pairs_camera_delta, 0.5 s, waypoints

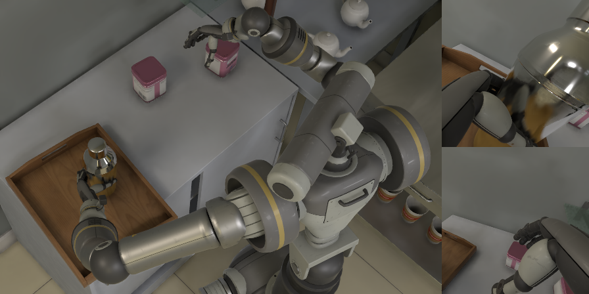R -63 -252 1715, -44 72 53, -66 -66 34, 71, tips 13 -2 104, 18 81 106, 4 82 105, -11 81 102, -24 82 89. L -347 76 1825, 43 -55 71, 88 43 -20, 78, tips 9 6 104, 17 -87 105, 3 -81 106, -10 -80 102, -23 -80 90. Camera 1715, 8 -52 -85

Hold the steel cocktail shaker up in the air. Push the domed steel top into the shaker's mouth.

R: position x=+0 y=+0 z=+0 grip=+1 thumb thumb_x=+0 thumb_y=-1 thumb_z=+0 index index_x=+0 index_y=+0 index_z=+0 middle middle_x=+0 middle_y=+0 middle_z=+0 ring ring_x=+0 ring_y=+0 ring_z=+0 little little_x=+0 little_y=+0 little_z=+0 | L: position x=+0 y=+0 z=+0 rotation rx=-0.7 ry=-0.1 rz=+0.4 grip=-9 thumb thumb_x=-1 thumb_y=+1 thumb_z=+0 index index_x=+0 index_y=-1 index_z=+0 middle middle_x=+0 middle_y=-1 middle_z=+0 ring ring_x=+0 ring_y=-1 ring_z=+0 little little_x=+0 little_y=-1 little_z=-1
